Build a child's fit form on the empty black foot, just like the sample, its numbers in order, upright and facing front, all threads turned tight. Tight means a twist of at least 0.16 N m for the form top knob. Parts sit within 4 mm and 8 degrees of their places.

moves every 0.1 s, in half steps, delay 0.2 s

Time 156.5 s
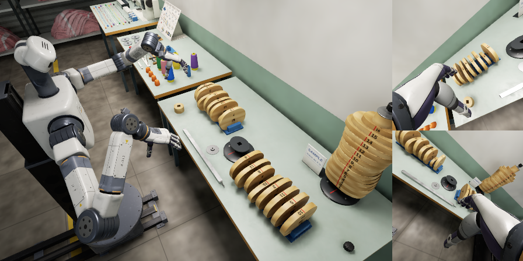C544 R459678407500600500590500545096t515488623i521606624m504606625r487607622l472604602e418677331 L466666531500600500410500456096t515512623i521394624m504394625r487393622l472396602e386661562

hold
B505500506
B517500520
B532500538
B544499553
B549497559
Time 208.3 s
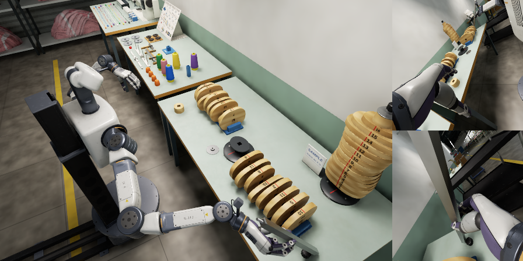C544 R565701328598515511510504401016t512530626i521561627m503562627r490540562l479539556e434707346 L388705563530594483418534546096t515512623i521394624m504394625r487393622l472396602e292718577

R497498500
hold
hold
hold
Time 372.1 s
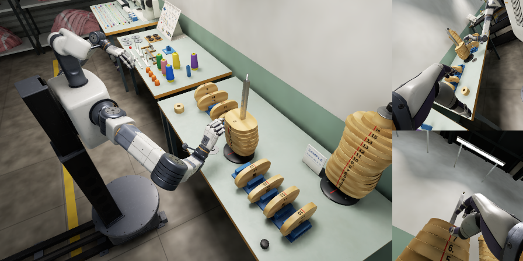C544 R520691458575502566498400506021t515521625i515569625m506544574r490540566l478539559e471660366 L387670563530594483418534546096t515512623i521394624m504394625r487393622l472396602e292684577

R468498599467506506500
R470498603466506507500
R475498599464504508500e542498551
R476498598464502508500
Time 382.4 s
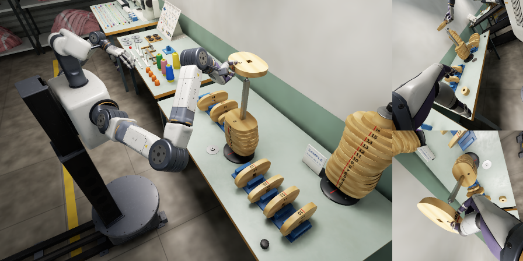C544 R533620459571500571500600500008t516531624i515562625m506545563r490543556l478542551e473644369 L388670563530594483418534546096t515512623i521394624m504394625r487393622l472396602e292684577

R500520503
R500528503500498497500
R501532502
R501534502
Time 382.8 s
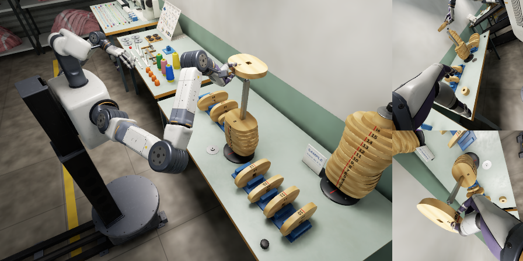C544 R533623459570499571501600500008t515531624i515562625m506545563r490543556l478542551e473646368 L388670563530594483418534546096t515512623i521394624m504394625r487393622l472396602e292684577

R500532500499500498500
R498532501
R500534500
R500534500
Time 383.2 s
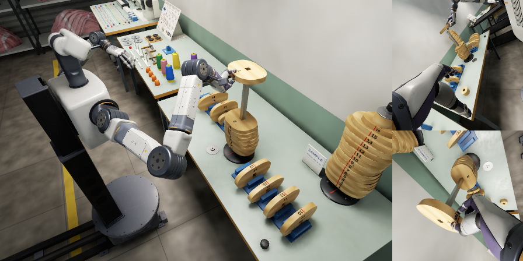C544 R533631460570499571502600499008t515531624i515562625m506545563r490543556l478542551e471650366 L388670563530594483418534546096t515512623i521394624m504394625r487393622l472396602e292684577

R500532500
R500528500
R497522500
R497512500
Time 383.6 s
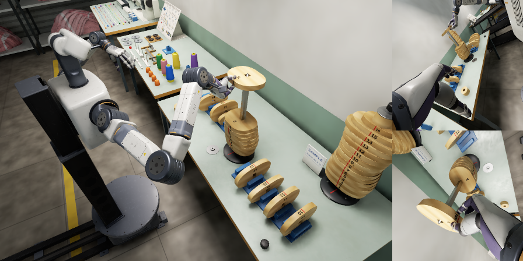C544 R533638460570499571502600500008t514531624i515562625m506545563r490543556l478542551e469653364 L388670563530594483418534546096t515512623i521394624m504394625r487393622l472396602e292684577

R500504500
hold
R500498500
hold
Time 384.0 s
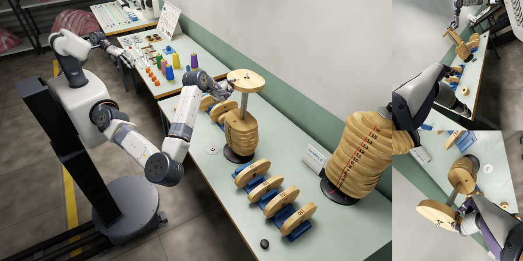C544 R533640460570499571501600499008t514531624i515562625m506545563r490543556l478542551e469654364 L388670563530594483418534546096t515512623i521394624m504394625r487393622l472396602e292684577

Rt502521492
hold
hold
R500510500
R500522500
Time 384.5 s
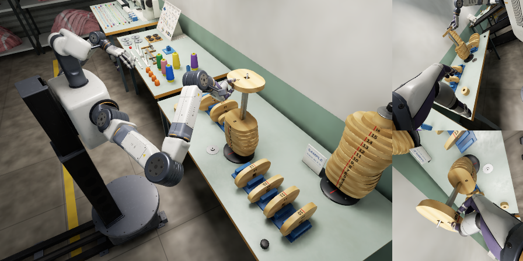C544 R533640460570499571501600499008t514531624i515562625m506545563r490543556l478542551e469654364 L388670563530594483418534546096t515512623i521394624m504394625r487393622l472396602e292684577

R499542498
R497560500
R497578500
R499590498
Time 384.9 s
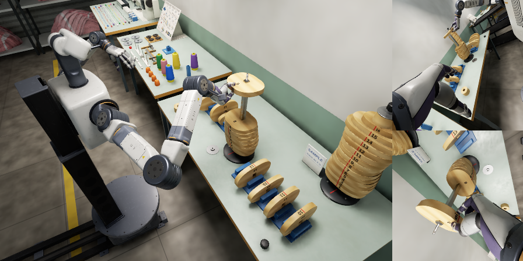C544 R533648460570499571502600500008t514531624i515562625m506545563r490543556l478542551e466657362 L388670563530594483418534546096t515512623i521394624m504394625r487393622l472396602e292684577

R499596498
R497594500e476522483
R497586500e481518487
R497574500e486512490
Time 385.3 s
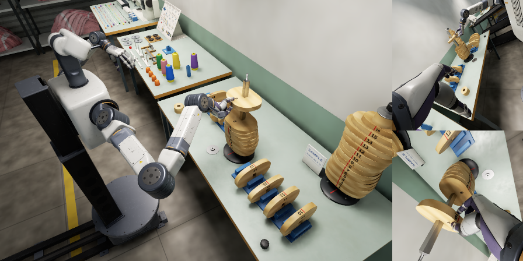C544 R533668459570499571502600500008t514531624i515562625m506545563r490543556l478542551e461662358 L388670563530594483418534546096t515512623i521394624m504394625r487393622l472396602e292684577

R499562498500502500500e490508493
R497548500e494508499
R498534501
R500522500t503521493
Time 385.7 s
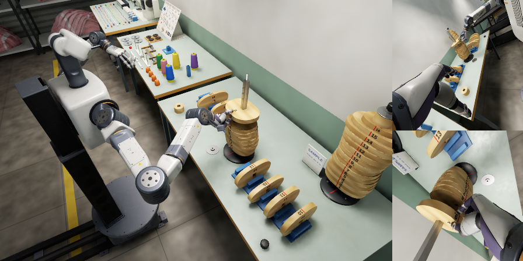C544 R532682459571499571502600500008t514531624i515562625m506545563r490543556l478542551e459664356 L388670563530594483418534546096t515512623i521394624m504394625r487393622l472396602e292684577

R499512498
hold
hold
hold
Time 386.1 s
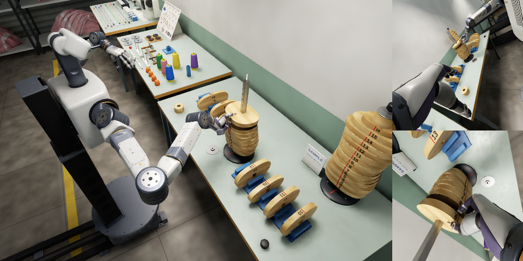C544 R532685459571499571502600500008t516530624i515561625m506545563r490543556l478542551e459664356 L387670563530594483418534546096t515512623i521394624m504394625r487393622l472396602e292684577

Rt501517495i503485495
Rt500506499i501495499
Rt500499500i500501500
Rt500497500i499503500
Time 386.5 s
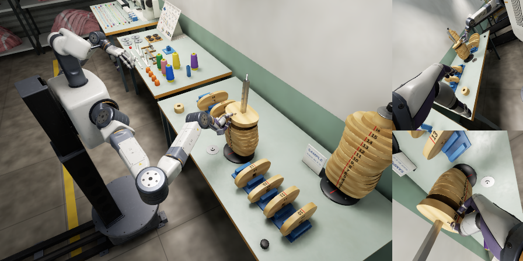C544 R532685459571499571502600500009t516529625i516561625m506545563r490543556l478542551e459664356 L387670563530594483418534546096t515512623i521394624m504394625r487393622l472396602e292684577

Rt500496500i499506500
Rt500497499i500508500m500498504r500498504l500499502
Rt499499499i499509500m500499504l501498505
Ri499509501m500499507r500498507l500499504
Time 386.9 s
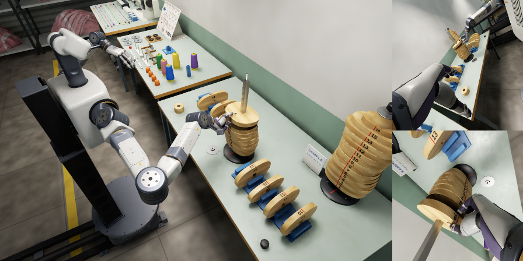C544 R532685459571499571502600500014t516525625i516563625m506545564r490543557l478541552e459664356 L387670563530594483418534546096t515512623i521394624m504394625r487393622l472396602e292684577

Ri499510500m500500504r500500504
Ri499510501r500500503l500500502
Ri499511501m500500502r500500502
R502508499m500500502r500500502e500492500
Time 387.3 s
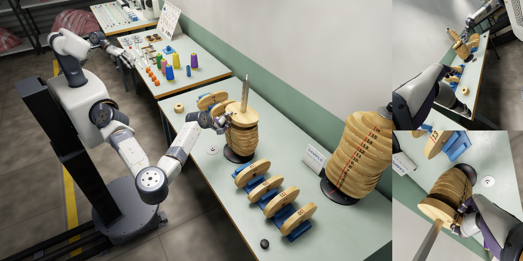C544 R532684459571499571502600500014t515525624i516564624m506544569r490541563l478540556e459664356 L387670563530594483418534546096t515512623i521394624m504394625r487393622l472396602e292684577

Rt500500501i498511501m500500502r500500502l500500502e500480497
Ri498512501m500500502
Rm500500502r500499501l501500501e502480499
Ri498512501m500500502
